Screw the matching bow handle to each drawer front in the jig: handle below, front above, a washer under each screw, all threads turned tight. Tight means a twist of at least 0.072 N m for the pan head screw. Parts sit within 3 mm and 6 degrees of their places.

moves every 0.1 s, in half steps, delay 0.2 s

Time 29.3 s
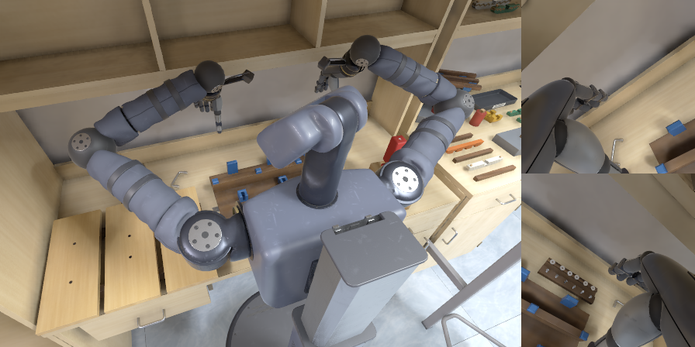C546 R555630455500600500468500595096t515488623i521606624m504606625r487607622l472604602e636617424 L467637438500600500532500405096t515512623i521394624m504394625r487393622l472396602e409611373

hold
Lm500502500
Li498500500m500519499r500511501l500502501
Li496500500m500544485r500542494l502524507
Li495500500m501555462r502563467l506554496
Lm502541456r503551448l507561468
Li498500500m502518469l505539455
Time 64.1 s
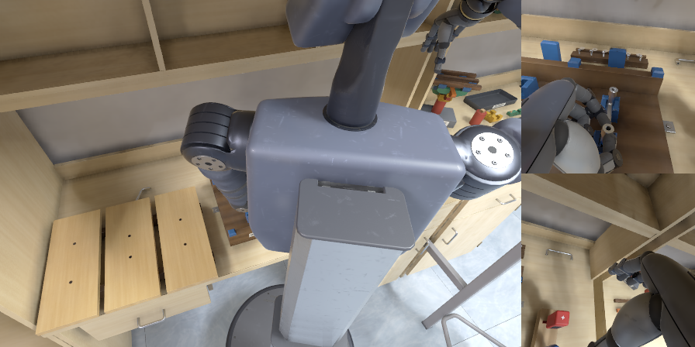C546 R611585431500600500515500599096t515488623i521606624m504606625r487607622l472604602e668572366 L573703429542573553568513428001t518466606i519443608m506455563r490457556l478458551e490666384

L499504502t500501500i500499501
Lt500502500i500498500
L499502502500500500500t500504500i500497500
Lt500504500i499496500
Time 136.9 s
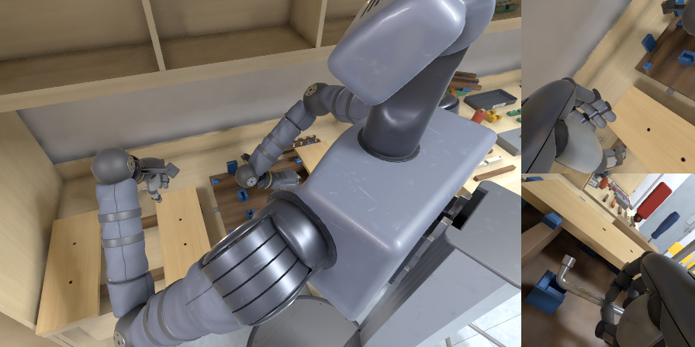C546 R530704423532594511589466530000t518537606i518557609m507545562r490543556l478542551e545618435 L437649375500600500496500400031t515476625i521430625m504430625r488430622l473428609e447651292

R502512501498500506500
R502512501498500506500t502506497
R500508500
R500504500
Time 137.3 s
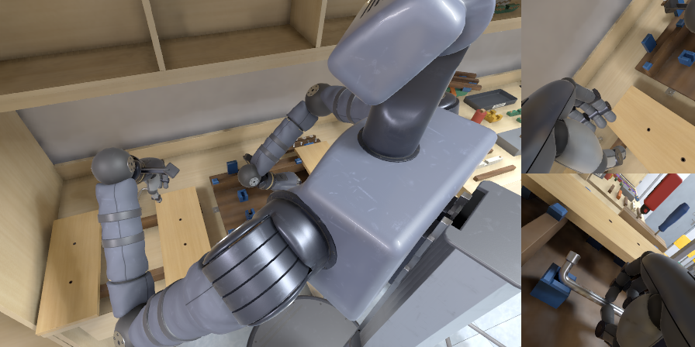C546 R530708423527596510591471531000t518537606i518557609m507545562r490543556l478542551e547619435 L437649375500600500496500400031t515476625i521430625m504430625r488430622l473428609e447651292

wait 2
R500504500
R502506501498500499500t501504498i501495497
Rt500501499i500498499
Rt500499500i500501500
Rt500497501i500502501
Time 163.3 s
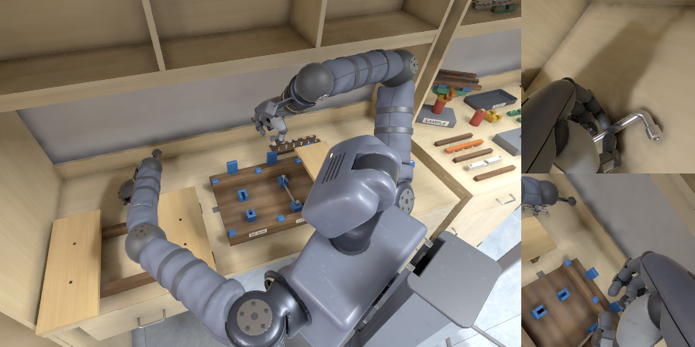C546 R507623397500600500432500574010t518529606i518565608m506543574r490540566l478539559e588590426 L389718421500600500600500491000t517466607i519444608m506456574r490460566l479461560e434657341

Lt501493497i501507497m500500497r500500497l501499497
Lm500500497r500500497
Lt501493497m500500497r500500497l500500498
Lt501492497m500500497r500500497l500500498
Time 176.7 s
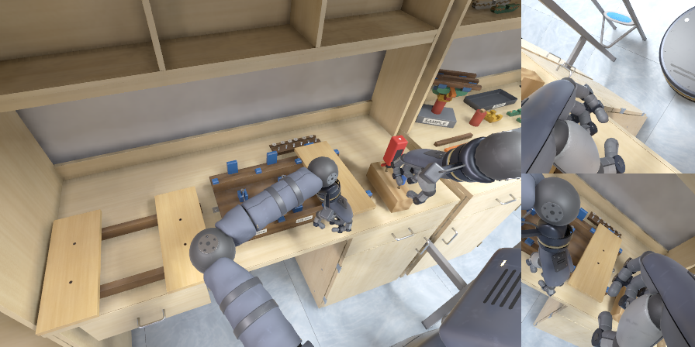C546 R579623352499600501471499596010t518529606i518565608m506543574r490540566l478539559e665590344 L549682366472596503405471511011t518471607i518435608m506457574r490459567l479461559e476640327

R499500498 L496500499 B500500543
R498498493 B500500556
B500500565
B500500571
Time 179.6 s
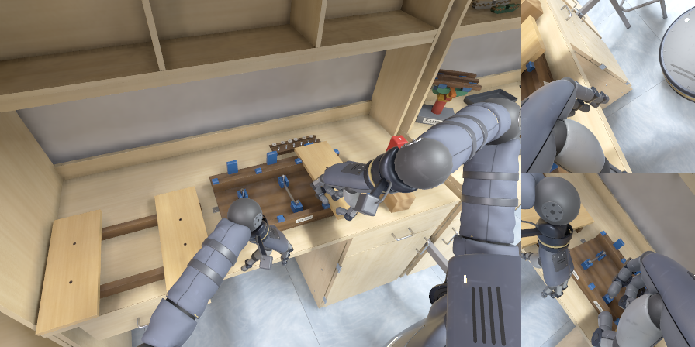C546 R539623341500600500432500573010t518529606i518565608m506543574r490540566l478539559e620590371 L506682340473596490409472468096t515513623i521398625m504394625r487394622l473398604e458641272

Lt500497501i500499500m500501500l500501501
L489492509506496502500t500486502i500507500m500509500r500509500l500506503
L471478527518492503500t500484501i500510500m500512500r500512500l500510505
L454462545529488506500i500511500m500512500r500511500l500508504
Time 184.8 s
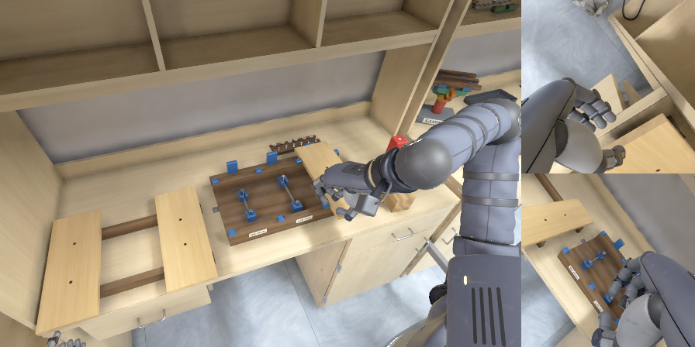C546 R539623341500600500432500573010t518529606i518565608m506543574r490540566l478539559e620591371 L381703300469526592492403524029t515476624i521431625m504431625r487430622l473428609e453643213

hold
hold
hold
L492498519
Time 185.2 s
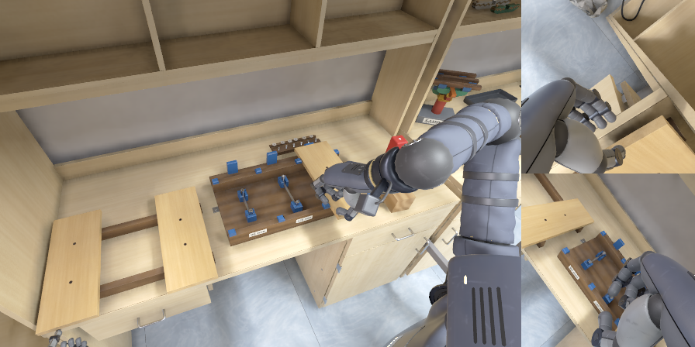C546 R539623341500600500432500573010t518529606i518565608m506543574r490540566l478539559e620590371 L380704301469526591491403524029t515476624i521431625m504431625r487430622l473428609e452643214

L486498535498500499500
L483500543
L486500540
L487498538
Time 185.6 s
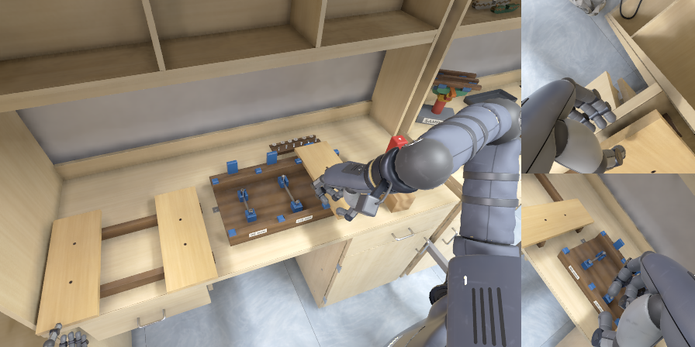C546 R539623341500600500432500573010t518529606i518565608m506543574r490540566l478539559e620590371 L378704307469527591491404525029t515476624i521431625m504431625r487430622l473428609e451644221

L487500536
L487500538
L489500536
L493498523
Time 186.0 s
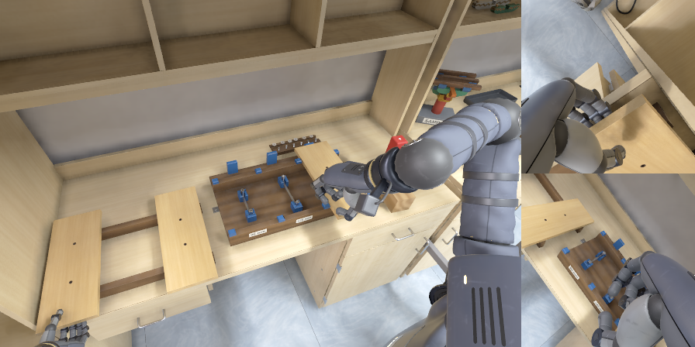C546 R539623341500600500432500573010t518529606i518565608m506543574r490540566l478539559e620590371 L375704314469527591491404525029t515476624i521431625m504431625r487430622l473428609e450645228

hold
hold
Lt500496500i500503500m500504500r500505500l500504500
Li500504500m500505500r500506500l500505500
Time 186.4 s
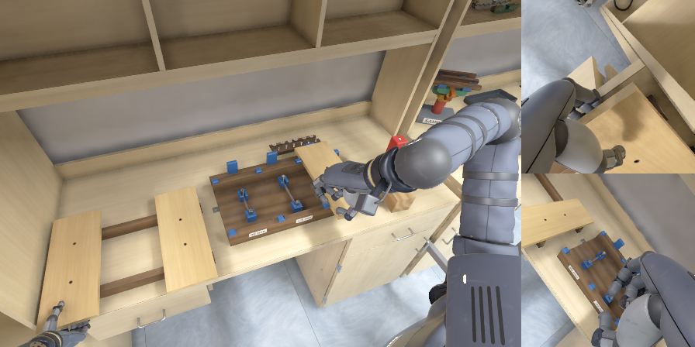C546 R539623341500600500432500573010t518529606i518565608m506543574r490540566l478539559e620590371 L374704318469527591491404525029t515476624i521431625m504431625r487430622l473428609e449646234

L500500500t500496500m500505500r500506500l500505500
Lt500496500i500504500m500505500r500506500l500505500
Lt500496500i500504500m500505500r500506500l500499500
Lm500500499r500501499l500499500
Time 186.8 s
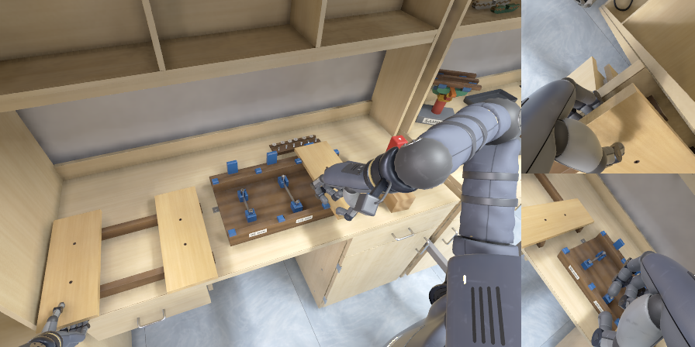C546 R539623341500600500432500573010t518529606i518565608m506543574r490540566l478539559e620591371 L374704318469527591491404525020t515471624i521435625m504436626r487436622l472433609e449646234

Lt500496500i500504500m500499499
Lt500496500i500502500
Lt500496500i500499500
Lt500494499i500505499m500502500l500501500
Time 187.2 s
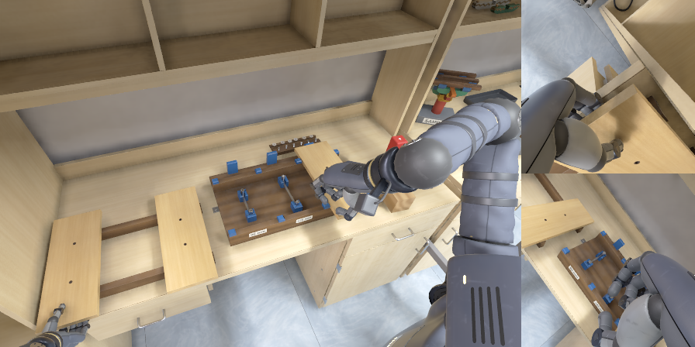C546 R539623341500600500432500573010t518529606i518565608m506543574r490540566l478539559e620591371 L374704318469527591491404525015t515467624i521437626m504436625r487436622l472432609e449646234

Lt502480492i499514496m500506498r501503499
Lt504467483i499522492m500510496r501506498l500503500
Lt505464480i499523490m500511495
Lt505464480i499524489m501512495r500506498l501504499
Lt505465481
L500500500500500500500
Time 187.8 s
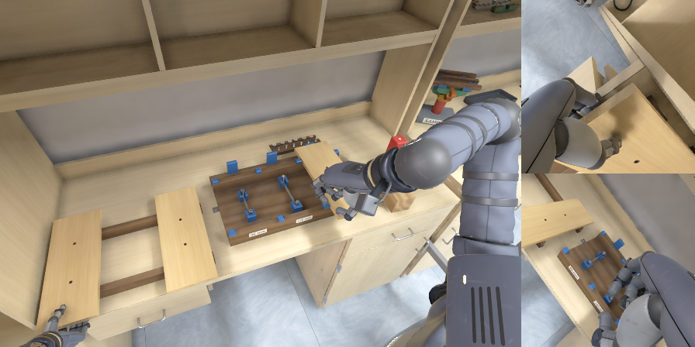C546 R539623341500600500432500573010t518529606i518565608m506543574r490540566l478539559e620590371 L374704318469526591491404525010t516463623i522438626m504437625r488436621l472433610e449646234

Lr501506498
L500498500502500501500
L501492498510500503500
L504488495519500506500
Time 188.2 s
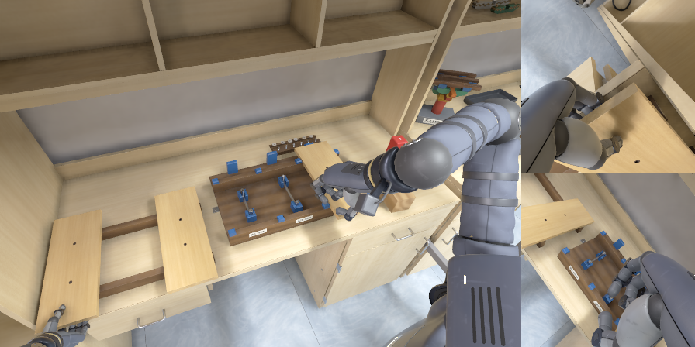C546 R539623341500600500432500573010t518529606i518565608m506543574r490540566l478539559e620590371 L374704318468525591492403524010t516463624i523439626m505438625r488437621l473434609e449646233

L504486495525500507500
L502484492527500508500
L502480494529500508500t504463479i496522490r500503499l499501500
L502478494530500511500
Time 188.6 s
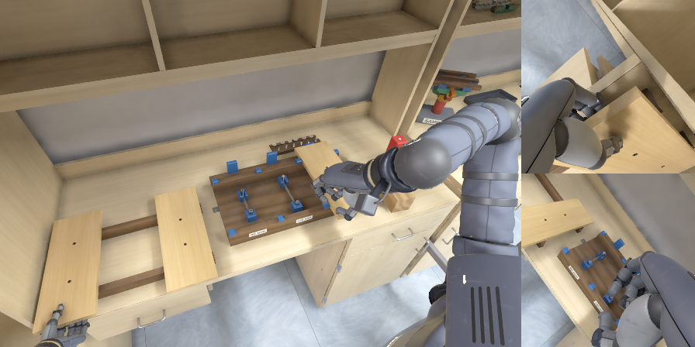C546 R539623341500600500432500573010t518529606i518565608m506543574r490540566l478539559e620591371 L374701317468511594497401511010t517464624i523440625m505439624r488438621l473436609e450648228

L503474497532502511500
L504470495533502509500
L502464494533500509500t507461479i504521492m500508497r500502500l500501500
L503456497530498511500
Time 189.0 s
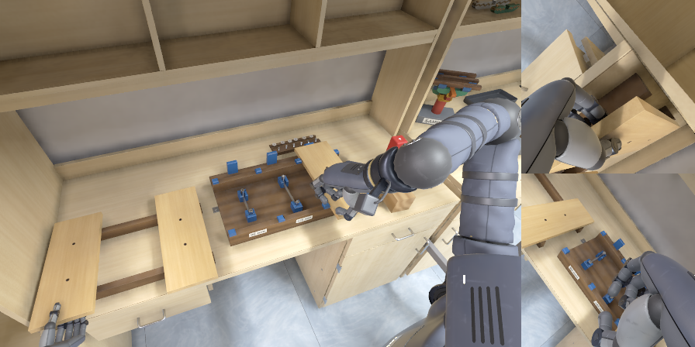C546 R538623341500600500432500573010t518529606i518565608m506543574r490540566l478539559e620591371 L375696316469486594504401487011t515465624i516440624m504439624r488440620l472437609e451656219

L506442500524498509500
L518434503519500506500
L540434507t503462479i500523490m500510496r500503499l500501500
L563442512
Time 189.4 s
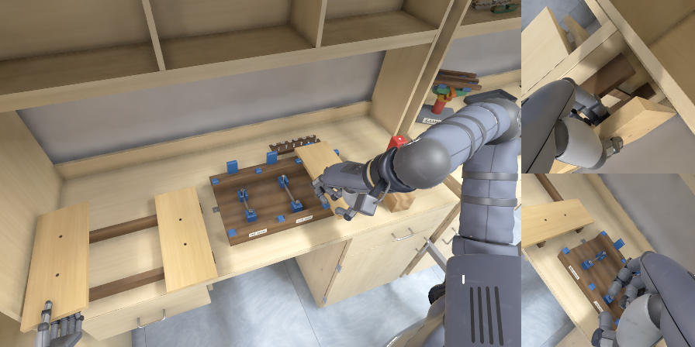C546 R538623341500600500432500573010t518529606i518565608m506543574r490540566l478539559e620591371 L376685316469471590509404473011t517464624i519438625m504438624r488440621l473438609e453658214

L585464514
L597482518t502464480i505526490r500502500l500501500
L599494518
L592494519
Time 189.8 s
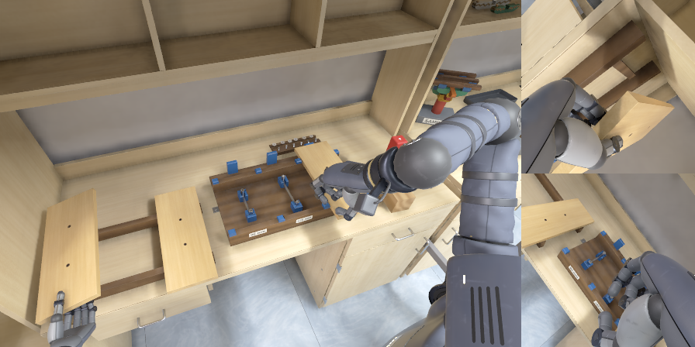C546 R539623341500600500432500573010t518529606i518565608m506543574r490540566l478539559e620590371 L389678318469470590509405472011t517464624i515438625m503438624r488442620l473439609e454652207

L588488519t501464480r500502499
L588486519e502456499
L591486518e503464503
L597492518t500464480i504527489e503474503
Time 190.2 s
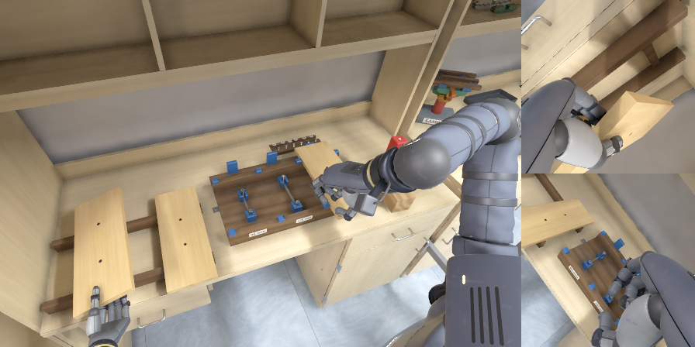C546 R538623341500600500432500573010t518529606i518565608m506543574r490540566l478539559e620590371 L408679321469470590509405472011t517464624i515437625m503438624r487443620l473439609e456643203

L603494519e501490504
L604490522e496508505
L603492524i498524490e492522506
L603494526t499463480i496523491e488528519
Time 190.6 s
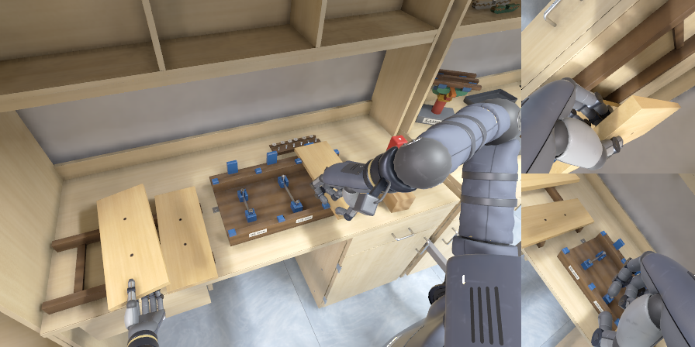C546 R538623341500600500432500573010t518529606i518565608m506543574r490540566l478539559e620591371 L428678325469471590509404472011t517464624i523438625m504438624r487441621l473439609e456634205

L602496530507502504500e484530533
L601496533i499525490e481530544
L598494535i502527489r501503499e480524561
L597494539506500502500e480508584
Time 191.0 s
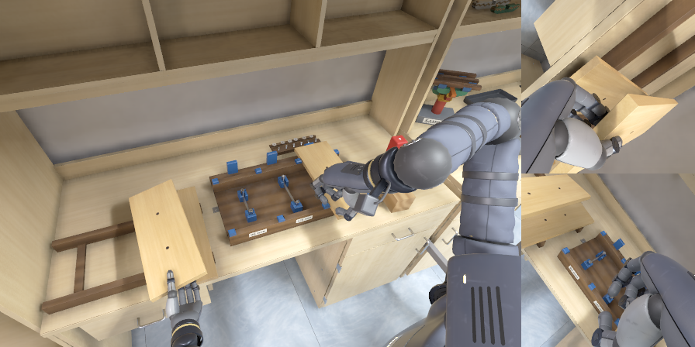C546 R538623341500600500432500573010t518529606i518565608m506543574r490540566l478539559e620590371 L450678331469470590510405472011t516464624i518437625m503438624r487442620l473439609e454638210

L598494543i498525490e482498603
L597494545i503528488e490502614
L595494546e498506620
L592496548i496524490e509508628
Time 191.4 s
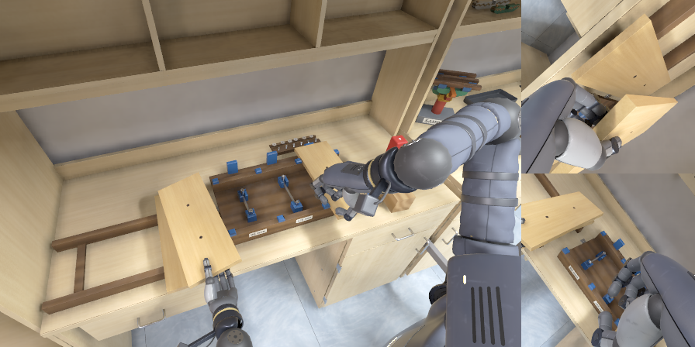C546 R539623341500600500432500573010t518529606i518565608m506543574r490540566l478539559e620591371 L473678341469470590509405471012t515464624i524437626m504437625r488440621l473439609e450639233

L591496552t501464481i498526489m501511496e520512631
L590496555e528512627
L590498557i493522491e539516624
L590498557t503463480i488518493e548520616
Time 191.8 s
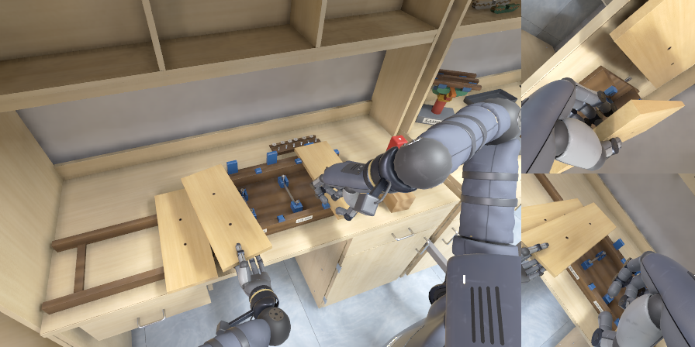C546 R539623341500600500432500573010t518529606i518565608m506543574r490540566l478539559e620590371 L492678351469470590509405471011t514465624i532440625m504437625r488438621l473439609e454640261

L588498557i490520492r500507497
L587496559t506464481i494525490
L585496558
L585498558
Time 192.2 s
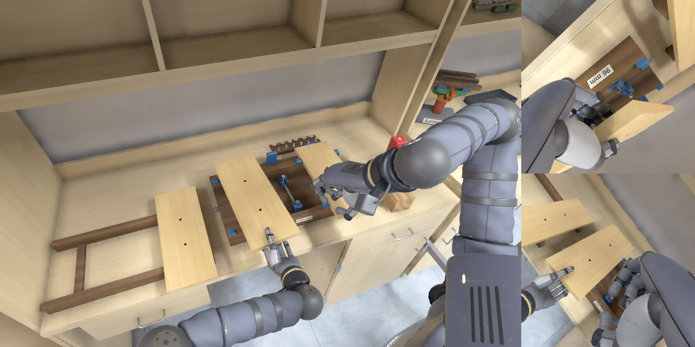C546 R539623341500600500432500573010t518529606i518565608m506543574r490540566l478539559e620591371 L509678362469470590509405471012t512464623i524437626m504437625r487439621l473439609e462642279

L585498558i504528488r501503499e577508579
L587498559e574526569
L584502556e570562554
L564524544502500501500i499527489r500502500e553592532
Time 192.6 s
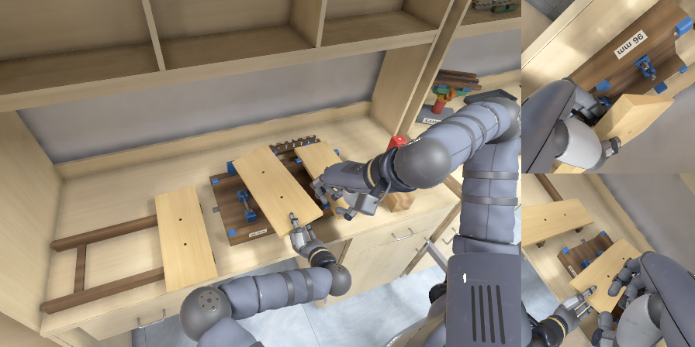C546 R539623341500600500432500573010t518529606i518565608m506543574r490540566l478539559e620590371 L527678375469470590510405471012t515464623i519436626m504437625r488442619l473439609e476645297

L543540531500502500500e540594514
L522554517499502502500e522592496
L507554506501502502500e513586485
L500536500r500504499e504554487
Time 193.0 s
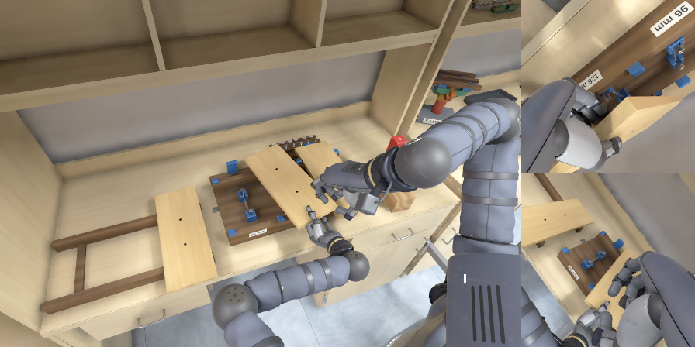C546 R539623341500600500432500573010t518529606i518565608m506543574r490540566l478539559e620590371 L540686384469472591509404474012t515464623i521436626m504437625r488441620l473439609e490666304

L498512499504500501500e500520494
hold
hold
L498500501500510506500e487508488
